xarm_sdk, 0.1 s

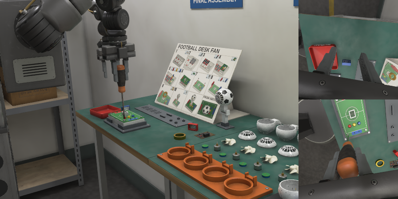R 350 -43 203, 1 1 -100, 100 8 1, 29. L 412 310 152, 0 0 -100, 100 0 0, 48. Base. Camera -32 -1339 469, 34 91 -25, 93 -37 -6
right.set_servo_cartesian([349.5, -42.7, 203.4, 179.4, -0.7, 94.8])
right.set_gripper_position(223)
left.set_servo_cartesian([411.7, 309.6, 152.2, 179.9, 0.0, 90.2])
left.set_gripper_position(373)
base.move(0.0, 0.0, 0.0)

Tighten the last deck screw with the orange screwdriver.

right.set_servo_cartesian([349.6, -42.7, 203.4, 179.4, -0.6, 126.4])
right.set_gripper_position(163)
left.set_servo_cartesian([411.4, 309.8, 151.9, 180.0, 0.1, 90.2])
